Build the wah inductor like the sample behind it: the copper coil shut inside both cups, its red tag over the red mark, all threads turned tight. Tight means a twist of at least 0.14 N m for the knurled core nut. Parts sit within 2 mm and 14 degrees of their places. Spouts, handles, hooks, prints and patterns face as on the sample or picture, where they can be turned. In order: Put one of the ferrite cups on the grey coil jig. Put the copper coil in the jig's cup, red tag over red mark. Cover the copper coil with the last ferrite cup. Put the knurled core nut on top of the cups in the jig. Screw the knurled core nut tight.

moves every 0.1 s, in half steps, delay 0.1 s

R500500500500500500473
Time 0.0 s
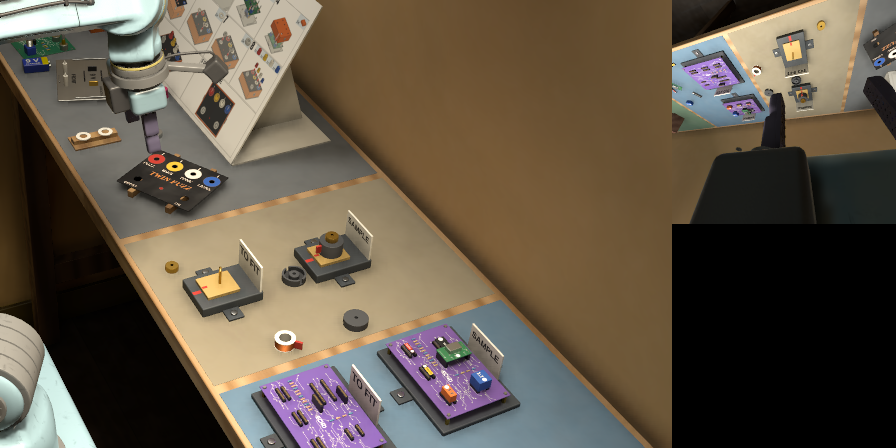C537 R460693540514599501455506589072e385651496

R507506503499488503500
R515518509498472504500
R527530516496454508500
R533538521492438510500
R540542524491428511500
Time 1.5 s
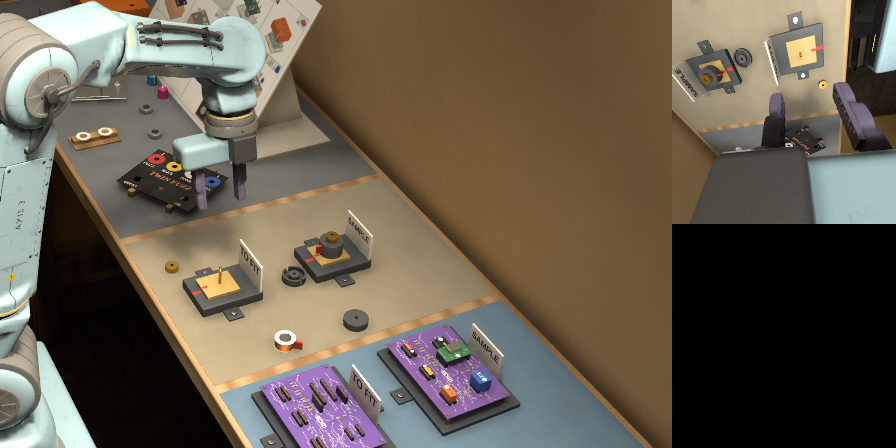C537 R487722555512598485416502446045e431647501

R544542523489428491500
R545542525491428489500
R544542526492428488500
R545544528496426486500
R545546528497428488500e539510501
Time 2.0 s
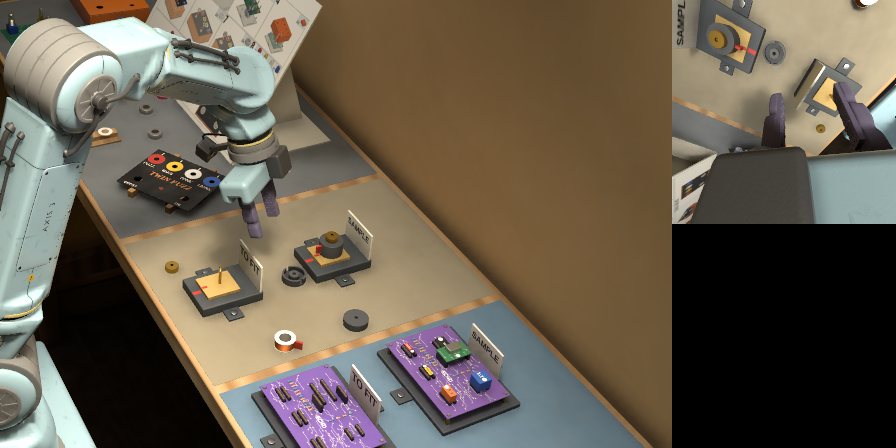C537 R501735563533594493477501403045e444650506

R537552523499438488500e543514500
R531564518501450490500
R518560512500470493500
R508546504501488497500
R500528500
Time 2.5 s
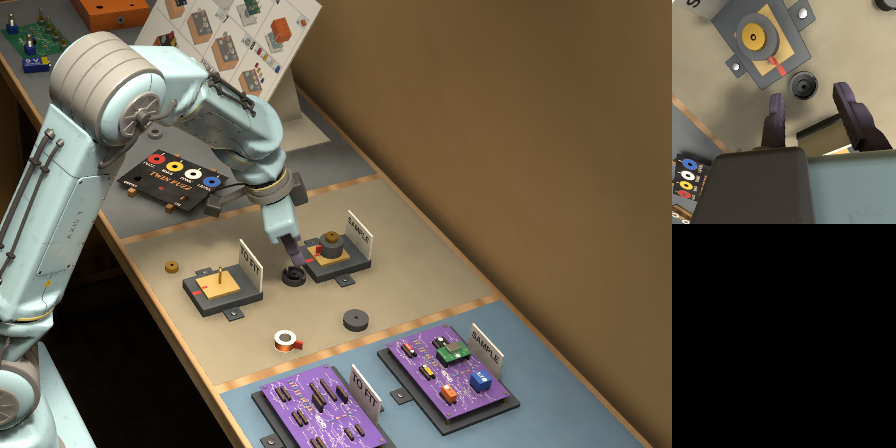C537 R508749567540592506516500401045e453654507

R501512497
hold
hold
R500500500
R500512500
R498524501
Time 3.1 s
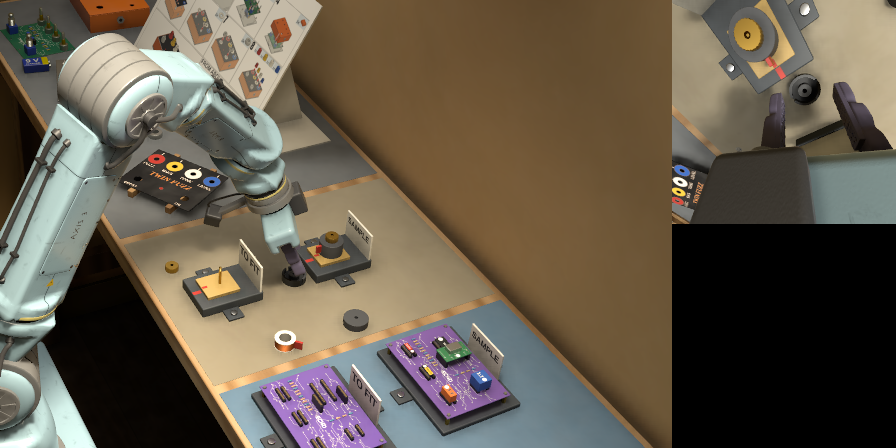C537 R508751567540591507516500401045e455655508

R500528500
R501526497
R499522496
R499516496
R501508497
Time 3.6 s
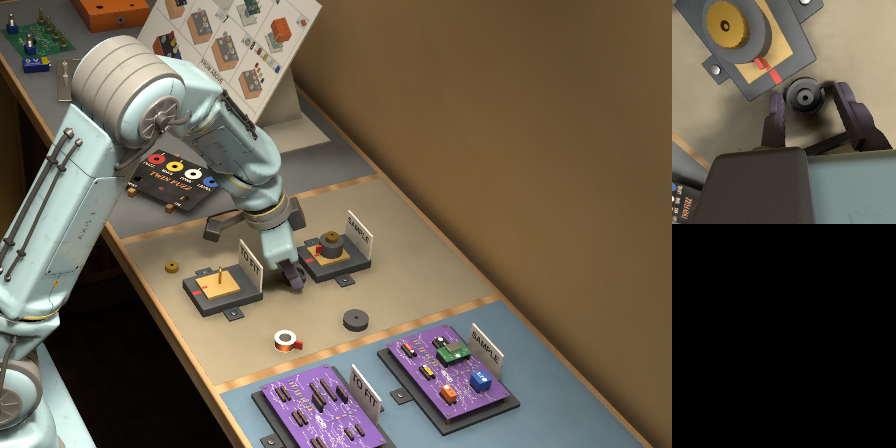C537 R508758567540592506516500401045e458657511

hold
hold
R500500500499500498484
hold
hold
hold
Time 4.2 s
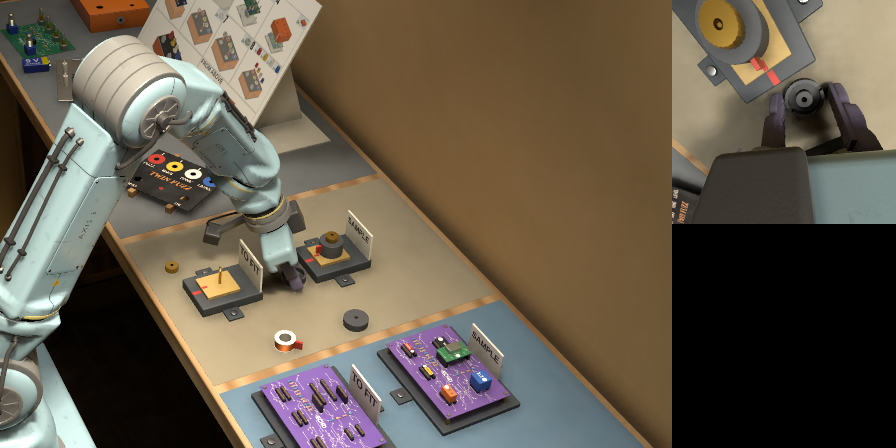C537 R508759566540591506516500401036e458657511

hold
hold
R500500500500500500490
hold
hold
hold
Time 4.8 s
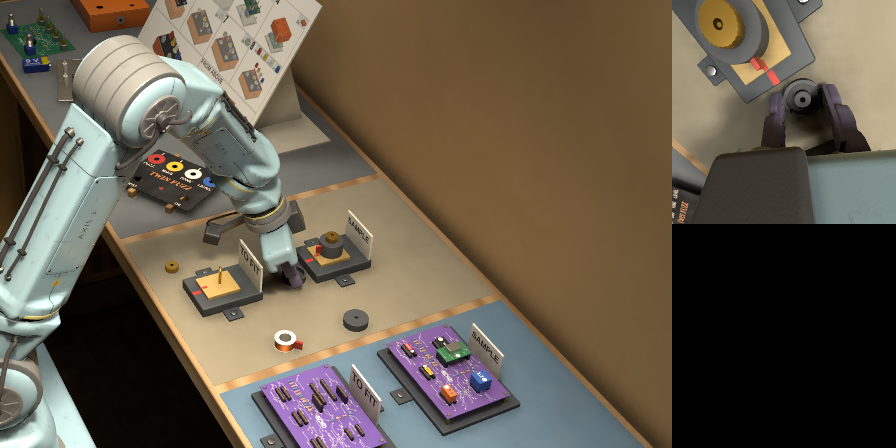C537 R508759566540591506516500401035e458657511

hold
R500486500
R499468498500498500500
R493442497500492500500
R489428495501484502500
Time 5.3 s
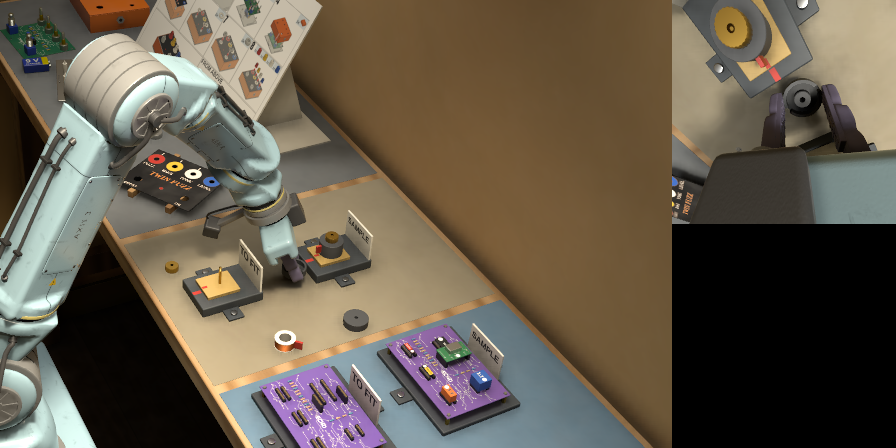C537 R508754566540591507517500401035e456656510

R476436489501468502500
R466452484500452500500
R462472482500448500500
R465486483500452500500
R467496483500456500500e470492469
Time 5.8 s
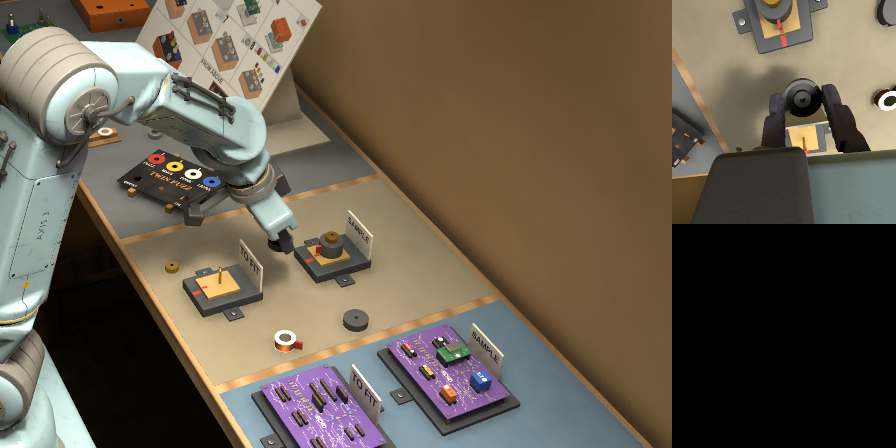C537 R500741563535591521551500414035e442649499

R468498485500458500500
R474498486501462502500
R475500488501466502500
R475500488500466500500e481496489
R476498489500468500500e481496489
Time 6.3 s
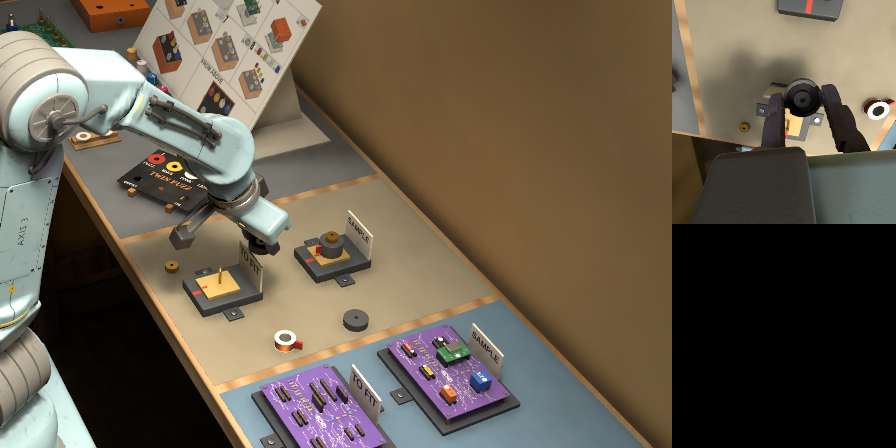C537 R492740559526591532578500437035e435648492

R475500488500468500500
R477502487500468500500
R478500488500470500500
R477500487501468502500e529508445
R465500480501456502500e542516422
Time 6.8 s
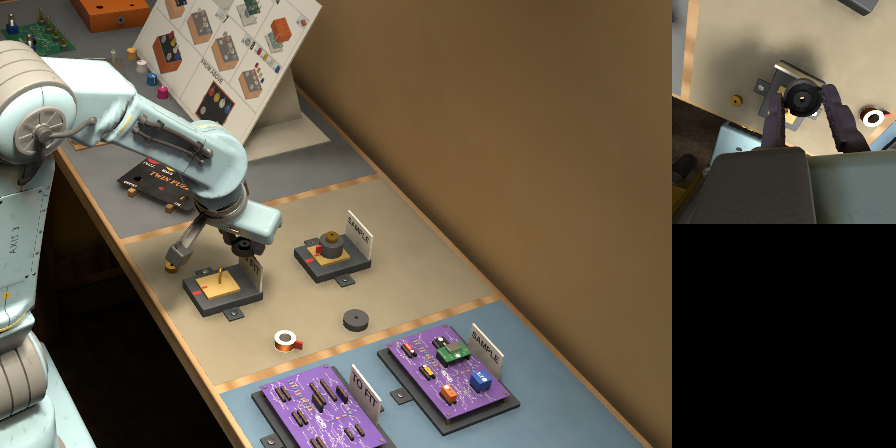C537 R485741556515591538593500463035e433647486

R457502475500444500500
R463510481500454500500
R481520489500474500500
R491520497500488500500
R497510499
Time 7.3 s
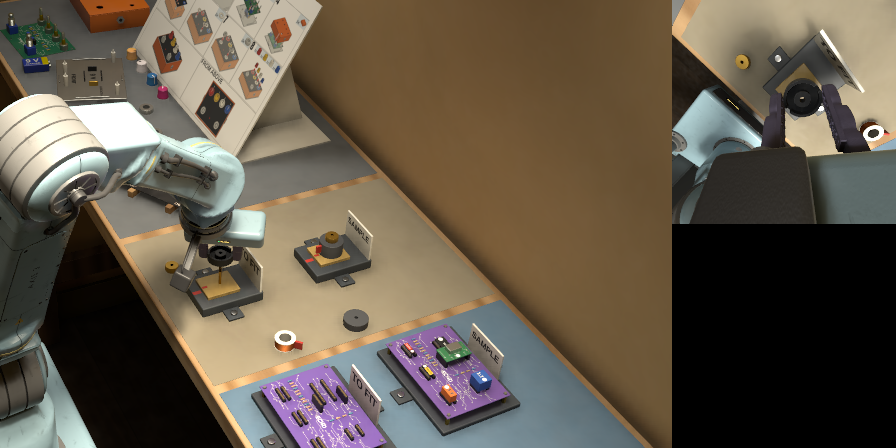C537 R477743551501591541600500499035e444652470

hold
hold
R502502499500500500500
R503506498500498500500
R502508496
R502510496
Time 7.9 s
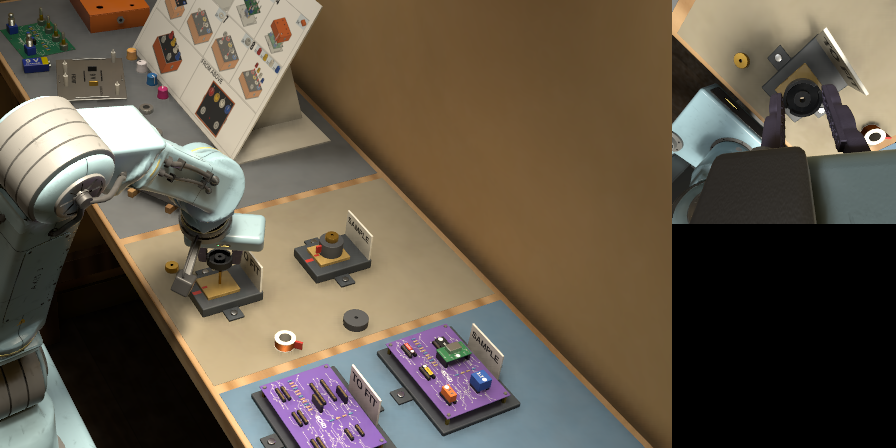C537 R477745551500591541600500500035e446653470

R500510500
R500510500
R500506500
hold
hold
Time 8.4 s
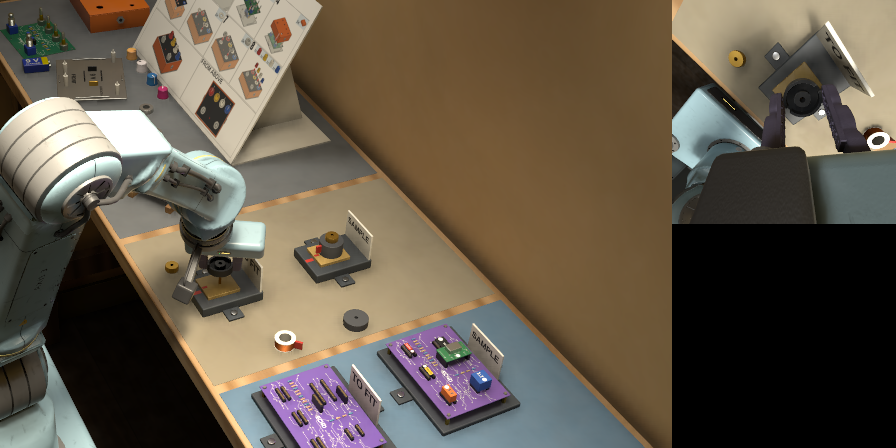C537 R478747551500591541600500500035e447653471

hold
R500502500
R500504500
R500512500
R500520500
R500522500
